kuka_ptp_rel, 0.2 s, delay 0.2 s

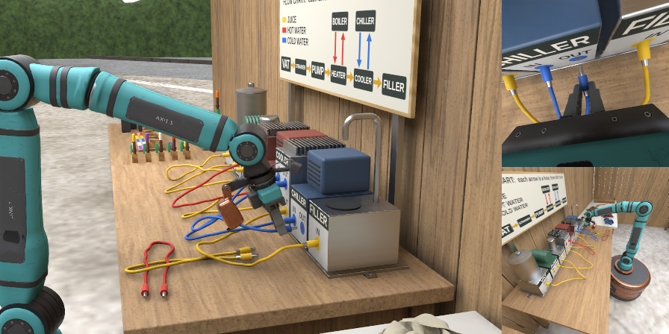R joints 21 -2 112 7 51 160, 658 -209 58, 34 -3 -94, -8 -100 0, 14. Base. Camera 182 -1419 536, 31 92 -24, 95 -32 -1

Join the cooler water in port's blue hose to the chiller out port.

PTP_REL {A1 -0.29, A2 0.59, A3 -0.62, A4 -0.16, A5 -0.01, A6 0.54}
GRIP(0.1)
